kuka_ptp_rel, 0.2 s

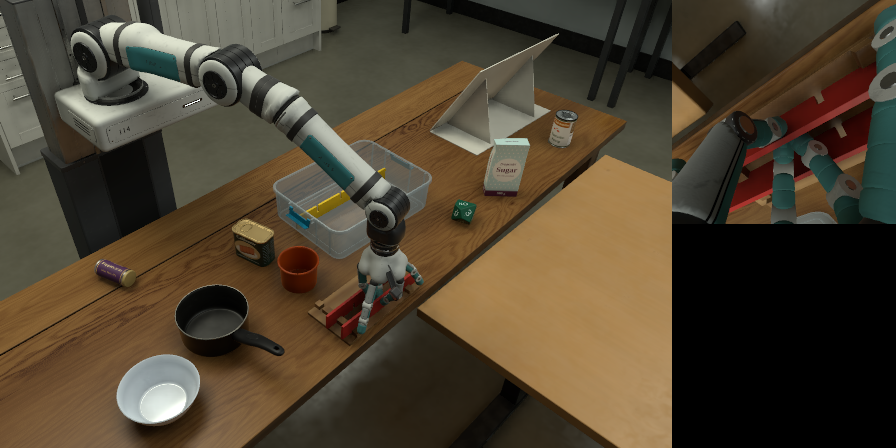R joints -14 80 43 0 57 -167, 756 173 46, 0 0 -100, -100 -1 0, 3, tips 0 -10 146, 98 -32 141, 6 7 147, -5 7 147, -98 -32 141. Torso joints 754. Base. Camera 1314 -550 1011, -53 55 -64, 71 70 1

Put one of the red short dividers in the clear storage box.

GRIP(0.0)
SET_index({index_x -2.9, index_y 1.3, index_z 1.6})
SET_little({little_x 3.5, little_y 1.1, little_z 1.8})
